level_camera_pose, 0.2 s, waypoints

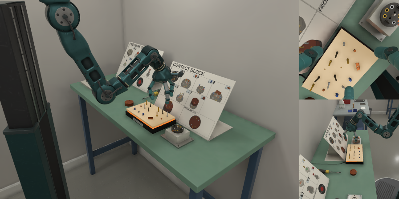R 66 496 1059, 7 99 -8, -72 0 -70, 96, tips 0 -58 153, 48 28 152, -48 28 153. Base. Camera 650, 0 43 90, 100 1 0
R517624515507599492428500430096t500500500i500500500m500500500 B500500500

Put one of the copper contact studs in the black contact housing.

R515625518501600498427500431098t500499500i501501500m499500500
